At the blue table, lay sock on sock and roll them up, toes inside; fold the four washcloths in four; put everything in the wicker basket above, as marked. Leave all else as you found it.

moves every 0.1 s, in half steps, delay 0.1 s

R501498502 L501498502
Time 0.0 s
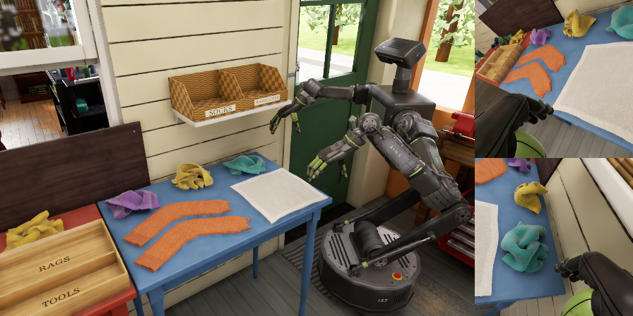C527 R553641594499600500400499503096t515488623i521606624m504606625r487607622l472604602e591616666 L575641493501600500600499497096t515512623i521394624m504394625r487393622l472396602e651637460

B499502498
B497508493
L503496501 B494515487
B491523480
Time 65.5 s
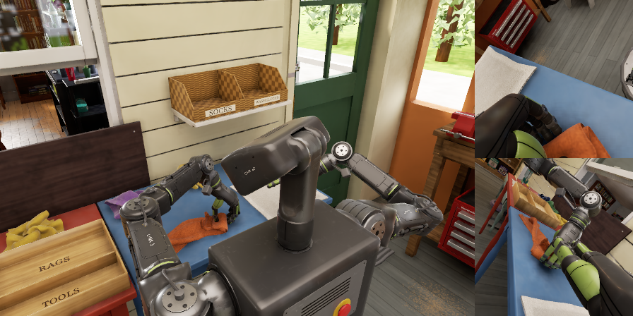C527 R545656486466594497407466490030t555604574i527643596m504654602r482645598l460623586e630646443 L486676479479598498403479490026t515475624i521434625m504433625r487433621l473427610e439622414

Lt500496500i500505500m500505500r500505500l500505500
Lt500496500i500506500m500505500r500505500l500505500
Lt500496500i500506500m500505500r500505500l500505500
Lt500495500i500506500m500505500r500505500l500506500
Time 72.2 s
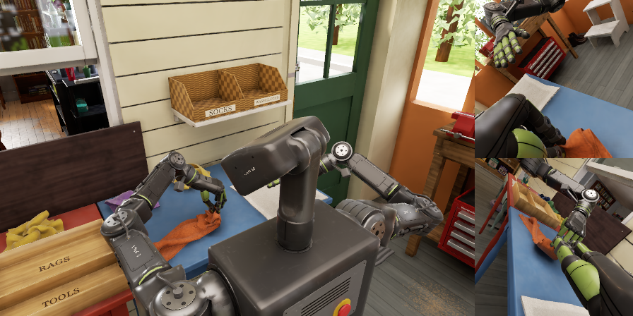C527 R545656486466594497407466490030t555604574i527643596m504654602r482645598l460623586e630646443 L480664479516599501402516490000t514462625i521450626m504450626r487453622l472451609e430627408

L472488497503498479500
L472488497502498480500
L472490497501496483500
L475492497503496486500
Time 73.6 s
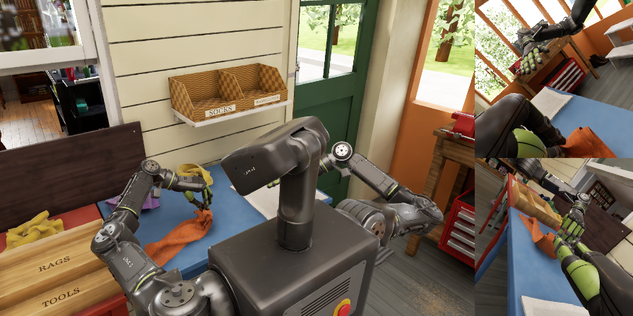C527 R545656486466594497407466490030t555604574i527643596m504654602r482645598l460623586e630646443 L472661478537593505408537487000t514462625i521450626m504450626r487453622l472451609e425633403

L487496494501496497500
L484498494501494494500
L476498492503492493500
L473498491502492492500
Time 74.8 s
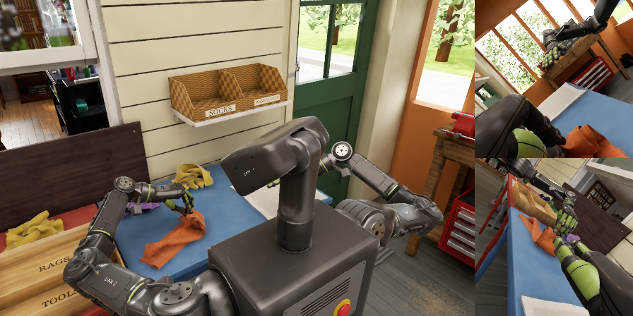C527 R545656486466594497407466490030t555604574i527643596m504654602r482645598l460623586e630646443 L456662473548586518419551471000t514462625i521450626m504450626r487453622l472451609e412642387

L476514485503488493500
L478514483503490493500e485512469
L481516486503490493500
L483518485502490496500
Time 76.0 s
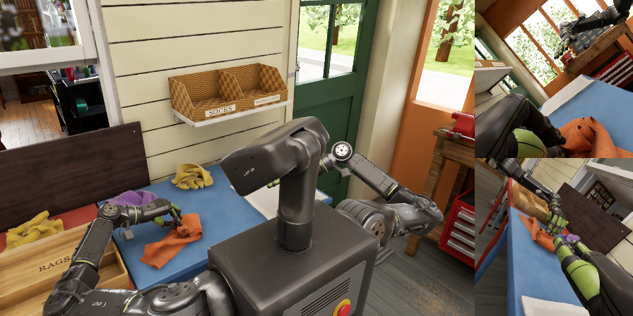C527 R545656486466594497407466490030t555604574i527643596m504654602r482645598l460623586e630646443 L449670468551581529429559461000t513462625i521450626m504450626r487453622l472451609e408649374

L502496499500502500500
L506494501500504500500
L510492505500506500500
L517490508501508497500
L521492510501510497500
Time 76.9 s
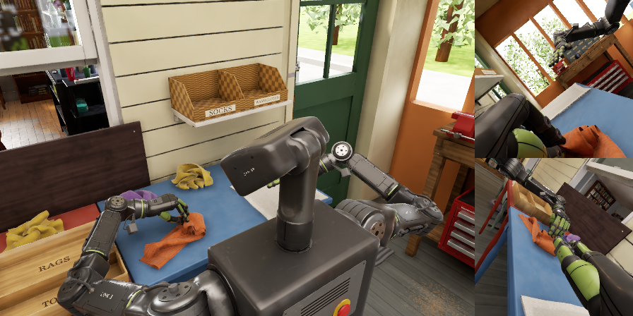C527 R545656486466594497407466490030t555604574i527643596m504654602r482645598l460623586e630646443 L455668472555580523426560470000t513462625i521450626m504450626r487453622l472451609e412648383

L521502508500508500500
L523504507502508499500
L522506505502508499500
L514504503502506499500
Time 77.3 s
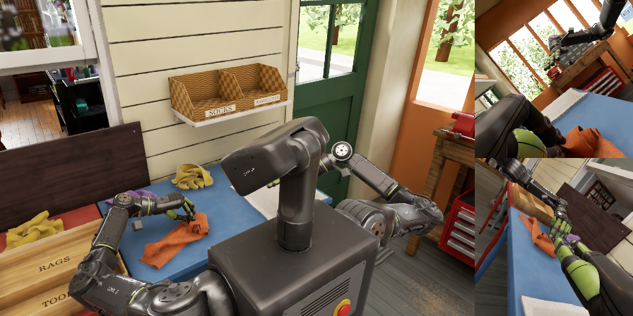C527 R545656486466594497407466490030t555604574i527643596m504654602r482645598l460623586e630646443 L460669474558579520425561474000t513462625i521450626m504450626r487453622l472451609e416649388

L508502502500504500500
hold
hold
L501498497
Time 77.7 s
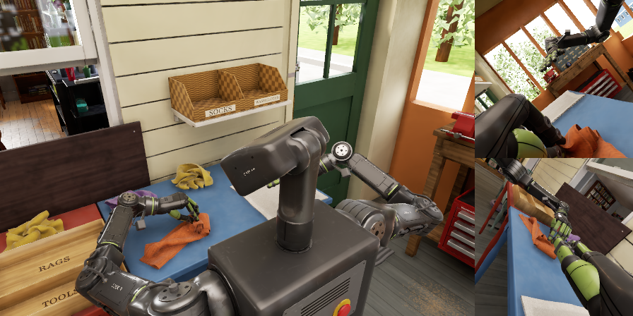C527 R545656486466594497407466490030t555604574i527643596m504654602r482645598l460623586e630646443 L462670475558579518424561477000t513462625i521450626m504450626r487453622l472451609e418649390

hold
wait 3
R496498498
R493500497
R491502496501500497500
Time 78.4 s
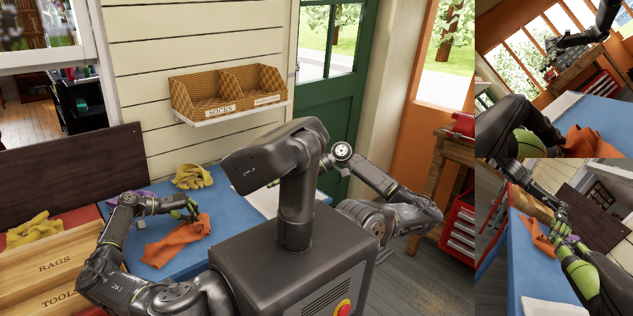C527 R544656486466594497407466490030t555604574i527643596m504654602r482645598l460623586e630646443 L463670475558579518424561477000t513462625i521450626m504450626r487453622l472451609e418649390

R486504497
R479506497501500497500
R476510496500498496500
R473512496501498494500
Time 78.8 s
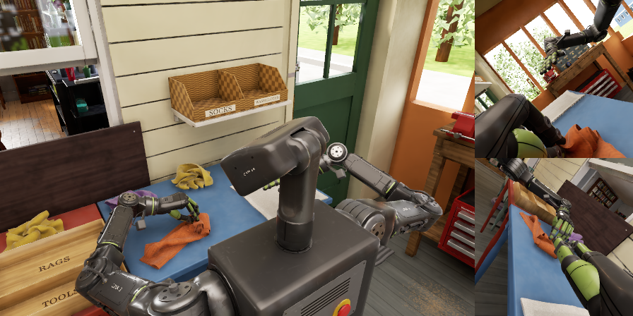C527 R541658486468595496406468490030t555604574i527643596m504654602r482645598l460623586e630644444 L463670475558579518424561477000t513462625i521450626m504450626r487453622l472451609e418649390

R468512494501498494500
R465514494501498494500e497464521
R466516495501498494500e489476524
R463518495501498494500e480504525
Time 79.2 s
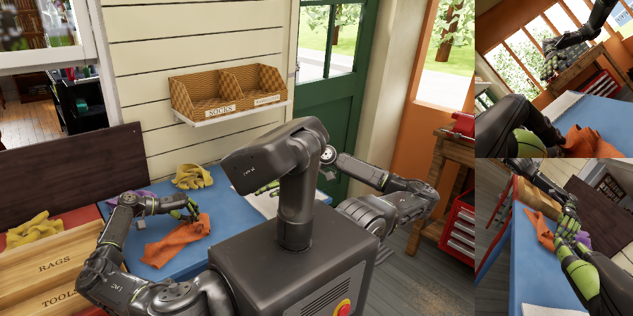C527 R534662485473596496405473488030t555604574i527643596m504654602r482645598l460623586e629636449 L462670475558579518424561477000t513462625i521450626m504450626r487453622l472451609e418649390

R463518495501498494500
R462518493501498494500
R462516493501498494500
R462516493503498493500
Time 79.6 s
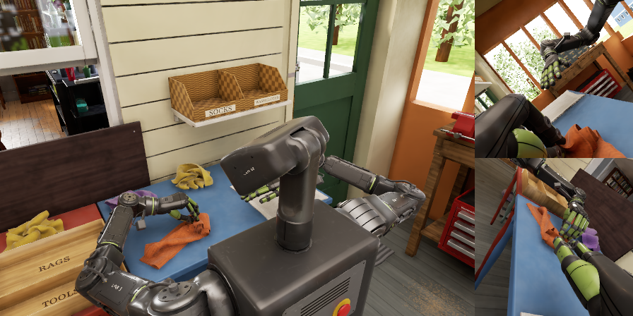C527 R526667485478597496404478486030t555604574i527643596m504653602r482645598l460623586e621643456 L463670475558579518424561477000t513462625i521450626m504450626r487453622l472451609e418649390

R465518494503498493500
R465518494501498494500
R465518494500498493500
R465518494502498492500
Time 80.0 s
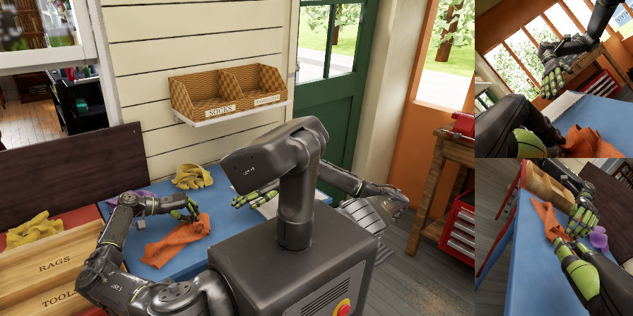C527 R519671484482598497403482485030t555604574i527643596m504653602r482645598l460623586e615648459 L463670475558579518424561477000t513462625i521450626m504450626r487453622l472451609e418649390

R467520493503498493500
R466520491501498494500
R467522493501500494500
R467524493503500493500
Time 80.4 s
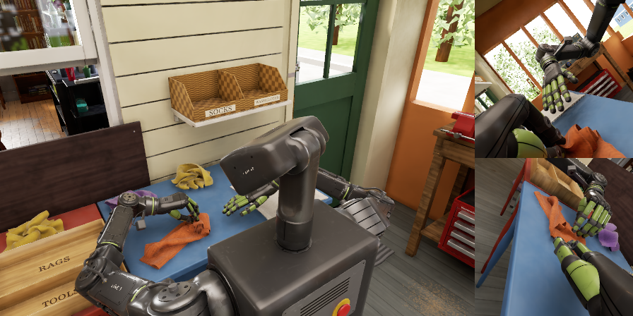C527 R511677483488599498402488484030t555604574i527643596m504653602r482645598l460623586e605654463 L463670475558579518424561477000t513462625i521450626m504450626r487453622l472451609e418649390

R469526492503500493500
R466522491501500494500
R466518491501500494500
R467512493501500494500
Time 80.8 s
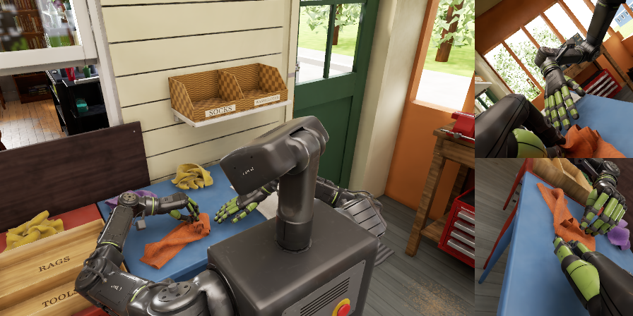C527 R505682482492600498402492484030t555604574i527643596m504653602r482645598l460623586e600657465 L463670475558579518424561477000t513462625i521450626m504450626r487453622l472451609e418649390

R468504494
R471498492
R477494493500500504500
R482494495500500507500
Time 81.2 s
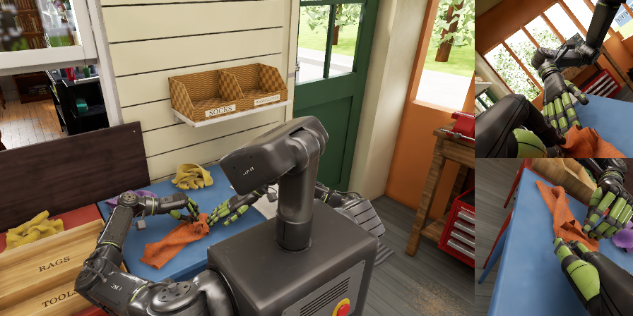C527 R497683480493600498402493484030t555604574i527643596m504653602r482645598l460623586e592659467 L462670475558579518424561477000t513462625i521450626m504450626r487453622l472451609e418649390

R485492495
R489492498500500504500
R493492497m500500499
hold
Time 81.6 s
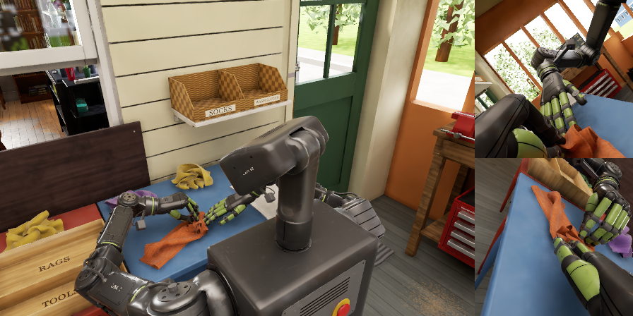C527 R495682480490599498402490484029t555604574i527643596m505652603r482645598l460623586e590660467 L462670475558579518424561477000t513462625i521450626m504450626r487453622l472451609e418649390

hold
R499498498m500502498
Rm500502498
Rm500502498
L498498497t504476490i499512495m500504497r500496500l500496501
L498496497t502494497i500498499m500493499r499486501l499490501
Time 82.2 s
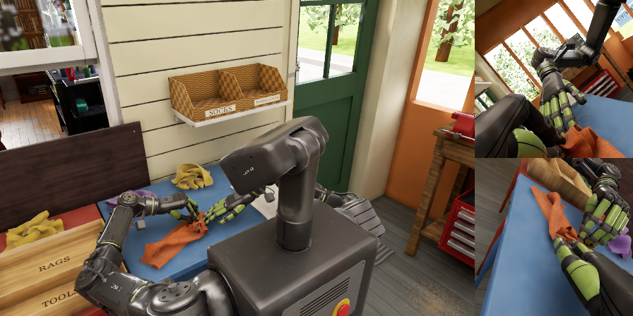C527 R495681480490599498402490484030t555604574i527643596m504653602r482645598l460623586e590660467 L462670475558579518424561477000t514462625i521449626m504450626r487452622l472450609e418649390

L495494496501500497500t501507499i500488499m500486500r499484500l500484501
L495494496t501511500i499487499m500489499r501488500
L495496496t501512501i499488500m500492500l501494499
L497494495t501505501i500495501m500497500l501497499
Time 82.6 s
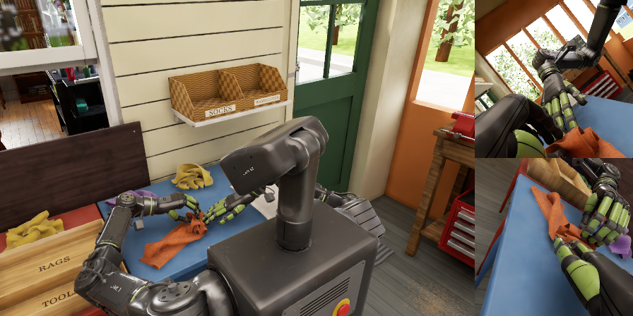C527 R495681480490599498402490484030t555604574i527643596m504654601r482645598l460623586e590660467 L461670474559579518425562477016t515469624i521438625m504437625r487437622l472435610e418649390

Rm500500501 Lt500501500i500500501m500499500r500499500
Lt500499500i500501500
Rm500499501 L499498498
hold
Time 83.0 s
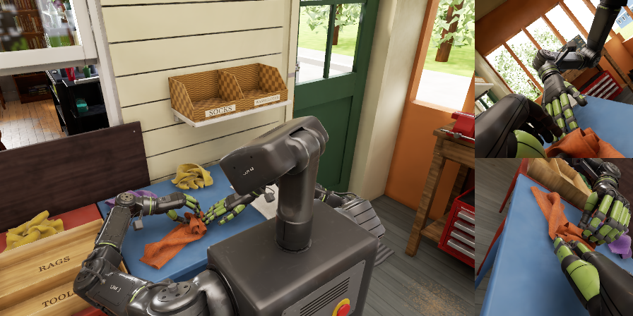C527 R495681480490599498402490484030t555604574i527643596m504654602r482645598l460623586e590660467 L461669474559579518425562477021t515471624i521435625m504435625r488435622l473433609e417649389

hold
hold
L495490496499498503500e491488496
L490480492500496507500
